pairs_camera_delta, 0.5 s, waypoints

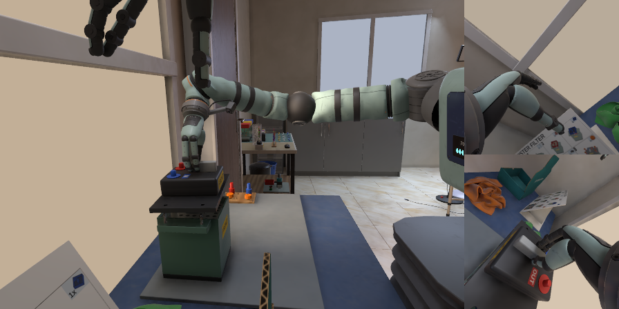R -83 25 632, 2 98 21, -23 21 -95, 9, tips 12 27 104, 21 48 106, 6 50 106. L -74 -87 262, -30 92 26, 94 33 -7, 81, tips 13 10 103, 18 -89 104, 3 -90 105. Base. Camera 413, -4 -98 -22

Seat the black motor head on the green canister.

R: position x=+0 y=+1 z=+2 rotation rx=-0.8 ry=+2.2 rz=+1.0 grip=-9 thumb thumb_x=+11 thumb_y=+44 thumb_z=-31 index index_x=-7 index_y=-26 index_z=-14 middle middle_x=-3 middle_y=-25 middle_z=-17 | L: position x=+1 y=+0 z=+0 rotation rx=-0.1 ry=+0.0 rz=+0.1 | base forward=+1 left=+0 turn_left=+0.0
